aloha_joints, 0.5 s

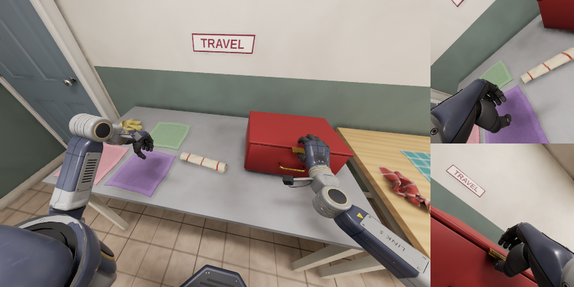R joints 73 61 -103 113 -35 -43 92, 585 -235 1005, 82 0 -57, 57 0 82, 30, tips 15 24 124, 21 69 125, 4 69 125, -12 70 122, -28 72 109. L joints 72 54 -49 107 52 -95 5, 464 380 973, 0 0 -100, -100 0 0, 28, tips 15 -25 124, 21 -68 125, 4 -69 125, -12 -69 121, -27 -71 110. Torso joints 539. Base. Head 12 43. Camera 116 16 1406, 72 15 -68, 20 -98 0
[1.265, 0.935, -0.863, 1.865, 0.900, -1.666, 0.093, 0.29, 0.015, -0.025, 0.124, 0.021, -0.068, 0.125, 0.004, -0.069, 0.125, -0.012, -0.069, 0.121, -0.027, -0.071, 0.110, 1.267, 1.066, -1.795, 1.967, -0.606, -0.754, 1.609, 0.32, 0.015, 0.024, 0.124, 0.021, 0.069, 0.125, 0.004, 0.069, 0.125, -0.012, 0.070, 0.122, -0.028, 0.072, 0.109, 0.539, 0.000, 0.000, 0.000, 0.202, 0.744]

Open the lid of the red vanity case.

[1.266, 0.935, -0.862, 1.865, 0.901, -1.666, 0.093, 0.29, 0.015, -0.025, 0.125, 0.021, -0.068, 0.125, 0.004, -0.069, 0.125, -0.013, -0.069, 0.122, -0.027, -0.071, 0.110, 1.276, 1.076, -1.819, 1.976, -0.609, -0.765, 1.620, 0.15, 0.015, 0.035, 0.122, 0.021, 0.069, 0.125, 0.004, 0.069, 0.125, -0.012, 0.069, 0.122, -0.028, 0.072, 0.109, 0.539, 0.000, 0.000, 0.000, 0.202, 0.744]
